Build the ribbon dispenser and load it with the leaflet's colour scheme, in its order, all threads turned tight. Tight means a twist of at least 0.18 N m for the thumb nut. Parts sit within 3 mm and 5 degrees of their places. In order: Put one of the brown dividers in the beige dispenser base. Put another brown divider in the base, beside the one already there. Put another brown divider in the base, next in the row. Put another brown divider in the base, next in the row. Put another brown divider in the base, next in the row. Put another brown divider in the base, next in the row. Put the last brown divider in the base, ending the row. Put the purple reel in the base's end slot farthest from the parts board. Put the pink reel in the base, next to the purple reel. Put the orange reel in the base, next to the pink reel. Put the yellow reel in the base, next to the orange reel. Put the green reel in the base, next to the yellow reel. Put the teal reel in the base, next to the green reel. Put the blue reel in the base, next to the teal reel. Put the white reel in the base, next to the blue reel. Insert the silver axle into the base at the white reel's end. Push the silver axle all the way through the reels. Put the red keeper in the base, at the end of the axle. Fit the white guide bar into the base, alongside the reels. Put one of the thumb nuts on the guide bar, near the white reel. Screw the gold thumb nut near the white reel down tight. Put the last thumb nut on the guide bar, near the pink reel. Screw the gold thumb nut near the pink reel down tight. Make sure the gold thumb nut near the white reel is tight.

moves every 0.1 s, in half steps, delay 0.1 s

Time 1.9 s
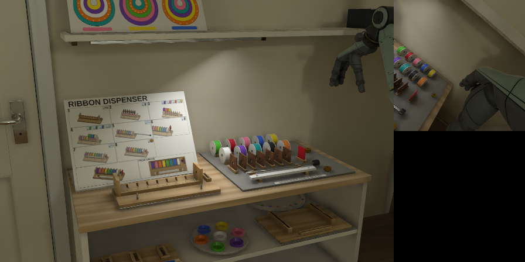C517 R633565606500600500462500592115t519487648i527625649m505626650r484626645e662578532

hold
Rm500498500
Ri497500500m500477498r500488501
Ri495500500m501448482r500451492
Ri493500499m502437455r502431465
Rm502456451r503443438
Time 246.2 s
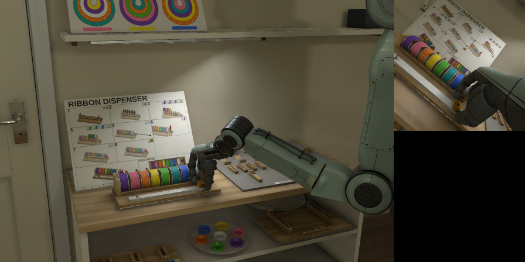C517 R503628538491598519456479587010t504535649i535575650m508553584r487550575e599599462

Rt504510499i497490498
Rt509511499i493489497
Rt511507500
Ri496494498
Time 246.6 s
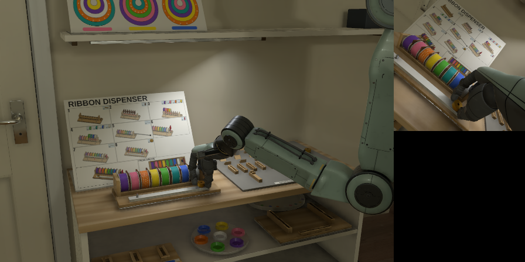C517 R503628538491598519456479587000t503543649i535567649m508553584r487550575e599599462

Rt511506500i496494498
Rt511506498i495495497
Rt512506498i494495497
Rt513507498i493494497
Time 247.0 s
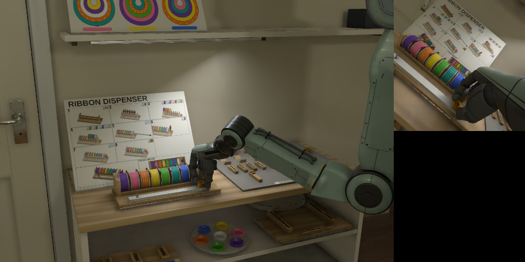C517 R503628538491598519456479587004t508539649i531571650m508553584r487550575e599599462

Rt513508498i493493497
Rt513509497i495492497
Rt511511497i496491497
Rt505499500i497501500
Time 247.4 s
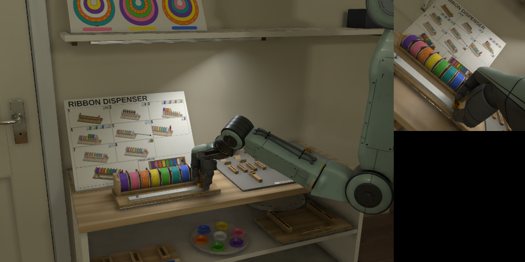C517 R504628538491598519456479587009t516536649i522575650m508553584r487550575e599599462

Rt503497500i498503500
Rt502496500i500505500
Rt498497500i503503500
Rt491500500i509501500
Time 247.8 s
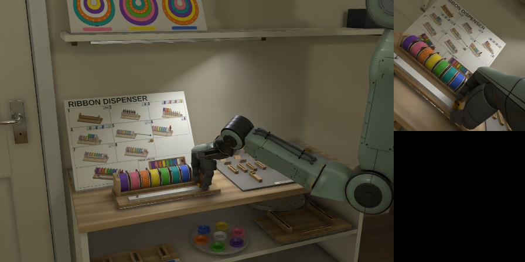C517 R503628538491598519456479587016t519532649i522579650m508553584r487550575e599599462

Rt486505500i514496500
Rt485509500i514492500
Rt491509499i508491499
Rt500510499i500491498
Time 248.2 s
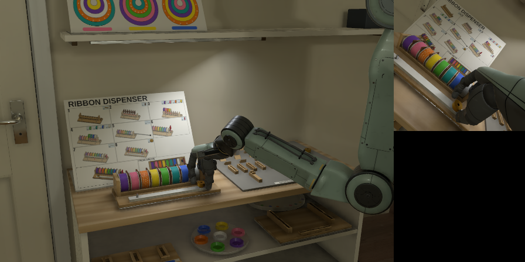C517 R503628538491598519456479587007t502537649i538574650m508553584r487550575e599599462

Rt508511499i495490497
Rt510511499i494489497
Rt510506500i495494499
Rt510506499
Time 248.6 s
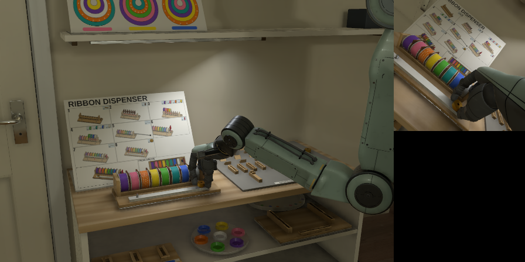C517 R504628538491598519456479587000t504543649i535567649m508553584r487550575e599599462

Rt511505499i495495497
Rt512506499i494495497
Rt513507498i494494497
Rt513508498i493494497
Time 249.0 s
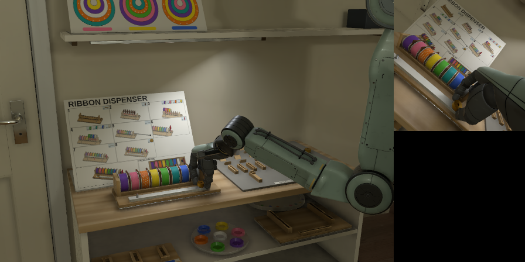C517 R503628538491598519456479587004t508539649i531571650m508553584r487550575e599599462

Rt513509497i494492497
Rt512510497i495491497
hold
Rt504498500i498502500
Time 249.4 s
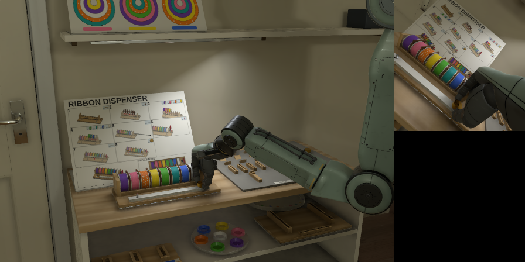C517 R503628538491598519456479587009t517536649i522575650m508553584r487550575e599599462

Rt502495500i500505500
Rt500496500
Rt494498500i506502500
R501502502t487503500i512498500
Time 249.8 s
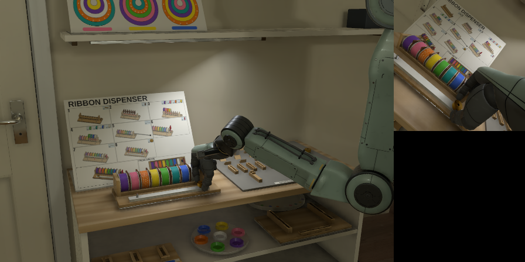C517 R503628538491598519456479587016t517531649i523579650m508553584r487550575e599599462

Rt484508500i515493500
R500500500t488510500i511491500
Rt497509500i504491499
Rt505511499i496490498
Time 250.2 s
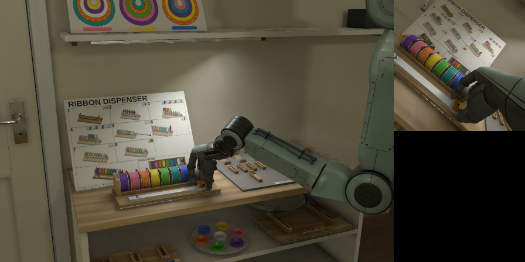C517 R503628538491598519456479587005t501538649i538572650m508553584r487550575e599599462

Rt509512499i493489497
Rt511508500i495493498
Ri496495498
Rt511506499i496495498
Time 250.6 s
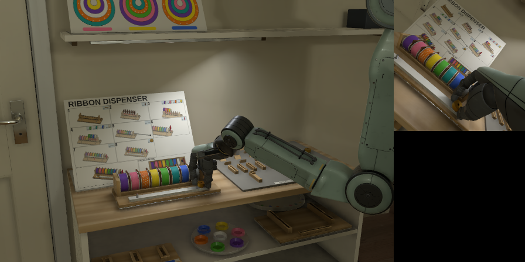C517 R503628538491598519456479587000t504542649i535567650m508553584r487550575e599599462

Rt512507498i495495497
Rt513507498i494495497
Rt513508497i493494496
Rt513509497i494493497
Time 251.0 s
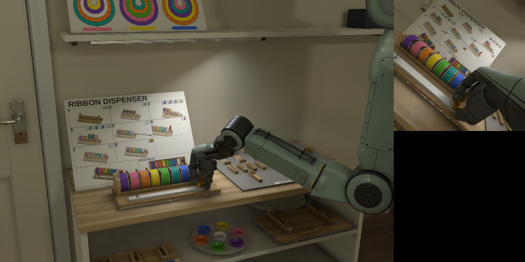C517 R503628538491598519456479587005t509538649i530571650m508553584r487550575e599599462

Rt512510497i495492497
Rt510511497i496491497
Rt505499500i497502500
Rt503497500i498504500
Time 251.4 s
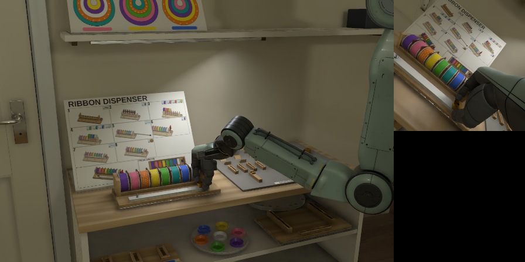C517 R503628538491598519456479587011t518535649i521575650m508553584r487550575e599599462

Rt502496500i500505500
Rt497498500i504503500
Rt490501500i510500500
Rt484506500i514495500
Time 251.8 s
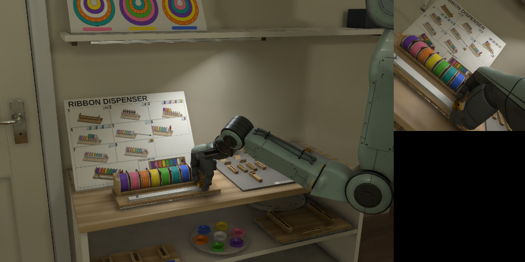C517 R503628538491598519456479587016t515531649i526579650m508553584r487550575e599599462

Rt485509500i513492500
Rt493509499i506492499
Rt503510499i499491498
Rt509512499i494489498
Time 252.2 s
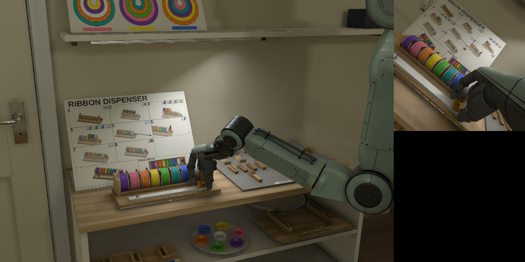C517 R503628538491598519456479587001t502541649i537569649m508553584r487550575e599599462

Rt510511499i494490498
Rt510507500i496494498
Rt511506499i496495497
Rt512506499i495495497
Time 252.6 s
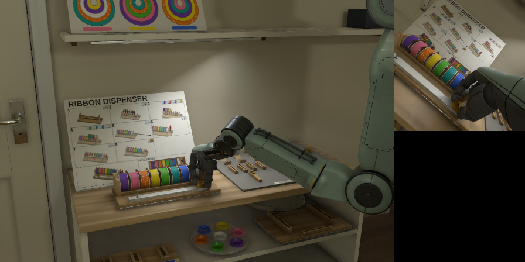C517 R503628538491598519456479587000t504542649i534568650m508553584r487550575e599599462

Rt513506498i494495497
Rt513507498i493494497
Rt513508498i493493497
Rt513509497i494492497
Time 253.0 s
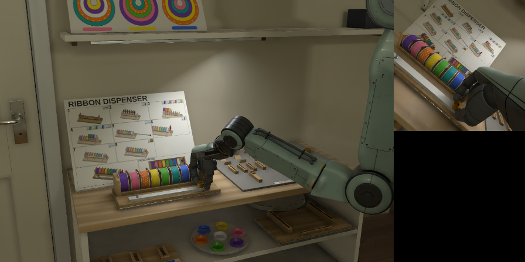C517 R503628538491598519456479587006t509538648i528572650m508553584r487550575e599599462

Rt512511497i496491497
Rt511511497i498491497
Rt505498500i498504500
Rt504495500i499506500
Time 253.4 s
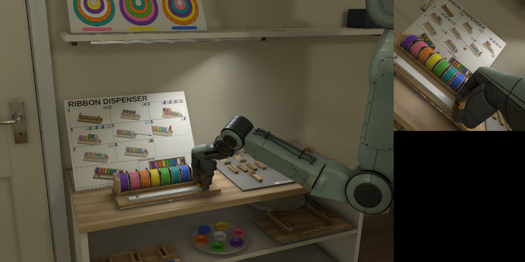C517 R503628538491598519456479587011t516535649i521575650m508553584r487550575e599599462

Rt501496500i502505500
Rt494499500i508502500
Rt486504500i513497500
Rt484508500i514492500
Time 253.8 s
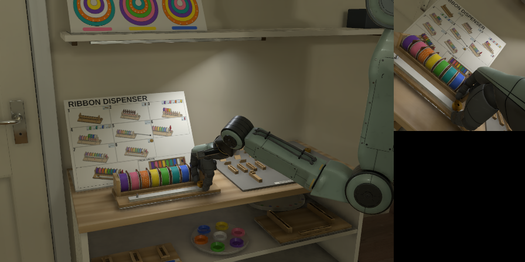C517 R503628538491598519456479587016t514531649i527579650m508553584r487550575e599599462

Rt489509500i509491500
Rt499510500i502491499
Rt507511500i496490498
Rt510512499i493489497
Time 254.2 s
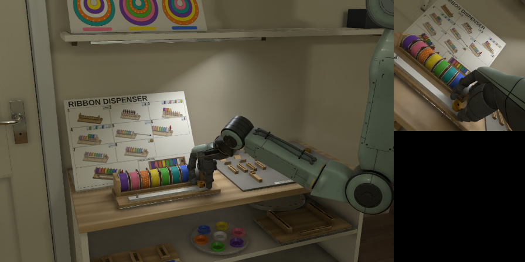C517 R503628538491598519456479587000t503542649i536567649m508553584r487550575e599599462

Rt510507499i495494498
Rt511506499
Rt511506499i495495497
Rt512506499i495495497
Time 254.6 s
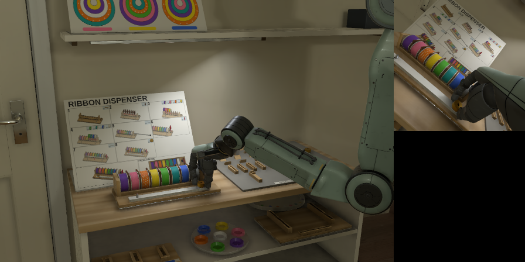C517 R503628538491598519456479587000t504541649i534568650m508553584r487550575e599599462

Rt513507498i494495497
Rt514507498i494494497
Rt515508498i494493497
Rt515509498i494492497
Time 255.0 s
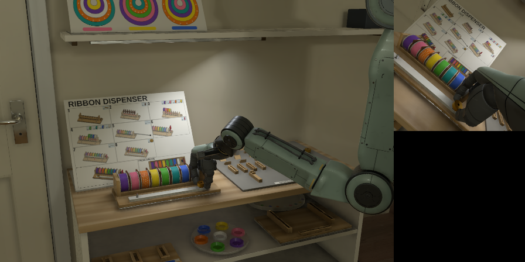C517 R503628538491598519456479587005t508538648i527572650m508553584r487550575e599599462

Rt514510497
Rt509509498i498492498
Rt507503499i499498499
Rt506496500i500505500
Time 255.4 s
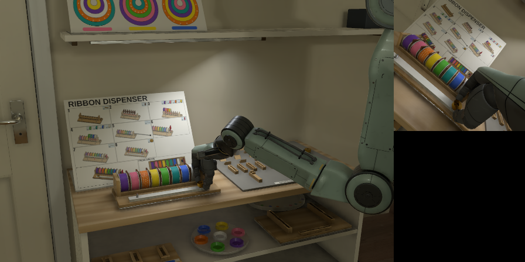C517 R504628539491598519456479587009t514536648i521575650m508553584r487550575e599599462

Rt506495501i500506500
hold
hold
hold
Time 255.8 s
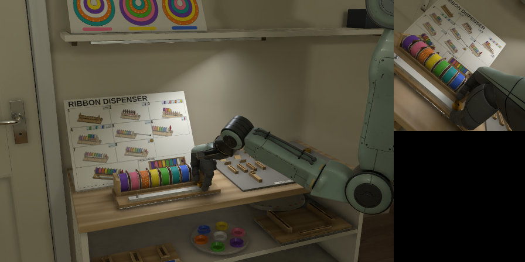C517 R503628538491598519456479587017t520531649i521580650m508553584r487550575e599599462

hold
Rm500500501r500500501
Rt500501500i499500500m500499505r500499504
Rr500499504
Rm500500503r500499503
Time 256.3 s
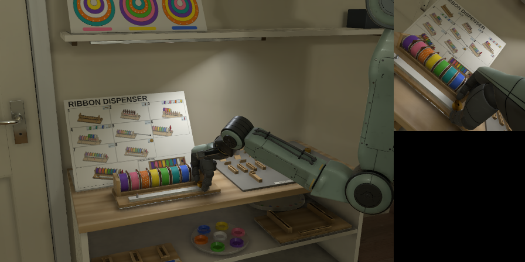C517 R503628538491598519456479587017t520531649i521581650m508552588r487549578e599599462

hold
R500496500t500499500i500501500
R503482497
R506464493
R514444497
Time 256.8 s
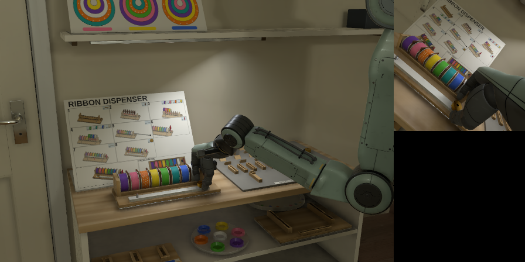C517 R504625538491598519456479587018t520530649i520582650m508553589r487548580e599599462

R526436507497502499500
R550448530
R567470551497502497500
R576490563497502497500
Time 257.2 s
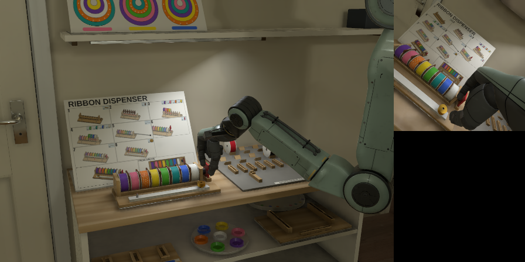C517 R512614542491598518457480588018t520530649i520582650m508553589r487548580e599599462

R578500569497502499500
R576504569497504499500
R576506569497504497500
R576506569
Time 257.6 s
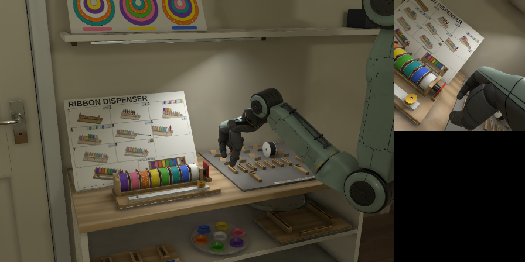C517 R527613555492599515458483589018t520530649i520582650m508553589r487548580e599599462

R576506569497502497500
R577506571497504497500
R577506571
R578508569499504496500
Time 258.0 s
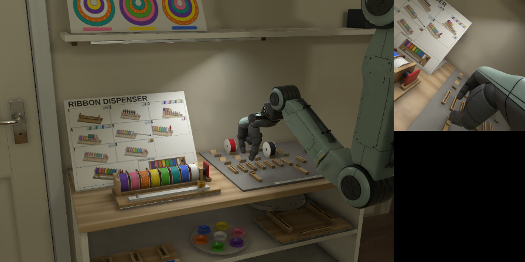C517 R546615572494599512459486590018t520530649i520582650m508553589r487548580e597599469

R578506569497504497500
R576506569
R576506569497502497500
R576506569497504497500
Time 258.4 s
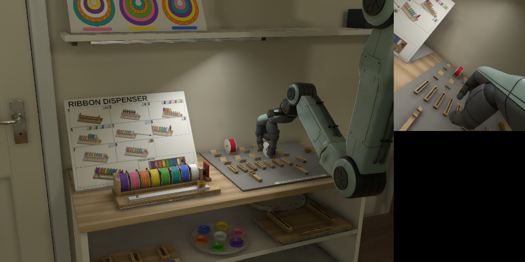C517 R562617586495599510460489591018t520530649i520582650m508553589r487548580e597598477

R576506569
R578506569499504496500
R576506569497504497500
R576506569
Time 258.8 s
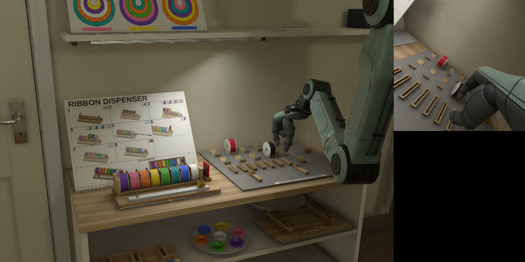C517 R581618603497600507463492592018t520530649i520582650m508553589r487548580e601593494

R576506569499502496500
R576504569497504497500
R575504567
R569504561499502498500
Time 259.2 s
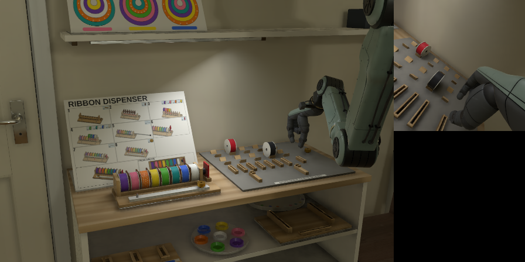C517 R596620616497600504464495593018t520530649i520582650m508553589r487548580e605588506

R559504552499502498500
R540502538499502498500
R523500521
R510500509
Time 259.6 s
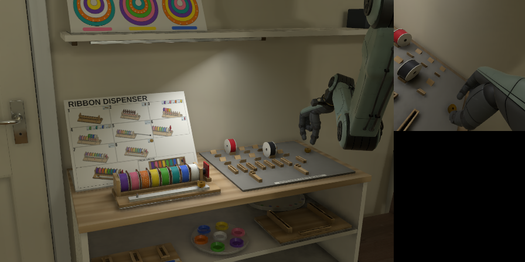C517 R609621628498600502465497594018t520530649i520582650m508553589r487548580e611581517

hold
hold
hold
R495512504
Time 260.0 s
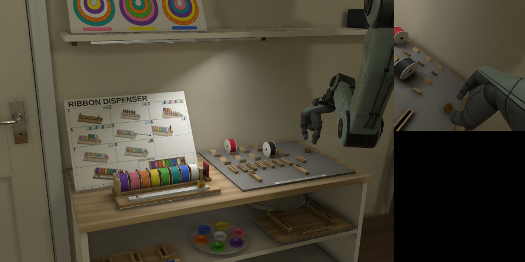C517 R611621629498600503465497594018t520530649i520582650m508553589r487548580e611581518

R492524507501500497500
R493536505
R496544501t500503500i500499500
R500538500t500507499i500495500
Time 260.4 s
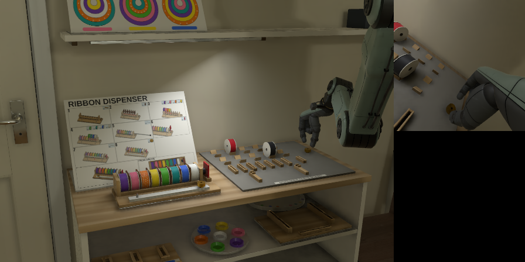C517 R610626630500600503465497594018t520530649i520582650m508553589r487548580e611581518

R500526500
R499512498t500505500i500495500
Rt500498500i501495500
Rt500501499i500497499
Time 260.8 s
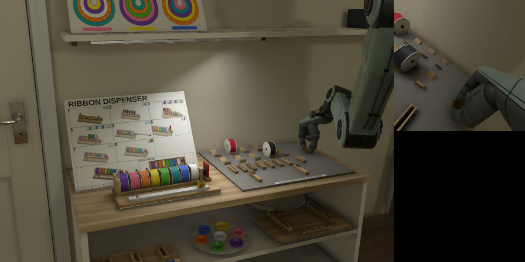C517 R610632630500600503465497594010t520536649i520578650m508553589r487548580e611581517

Rt501506498i501494498m500500497r500501497
Rt501511497i501492497m500500496r500500496
R500490500t501510498
R500476500m500500496r500500497
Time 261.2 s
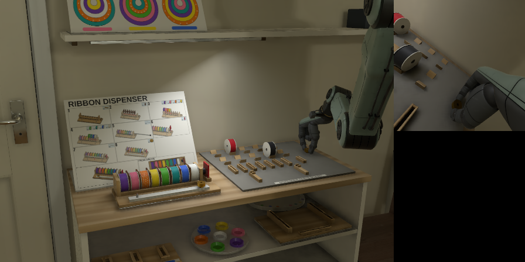C517 R610632630500600503465497594009t520536648i521576650m508553587r487549577e611581517

R500450500m500500496r500500497
R497430499i501492498m500500496r500500497
R487428490m500500496r500501497
R475442473m500500496r500501497
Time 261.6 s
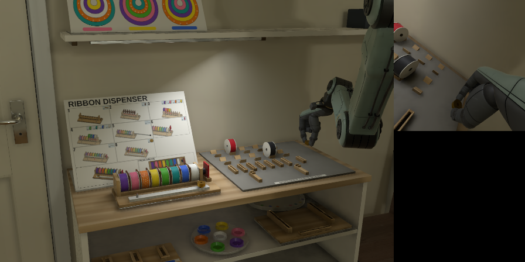C517 R609620630500600504465496594009t520536648i521576650m509553581r487548573e610581518

R453462452
R434480433498498501500m500501497r500501497
R424492424498496501500
R423500423500496500500
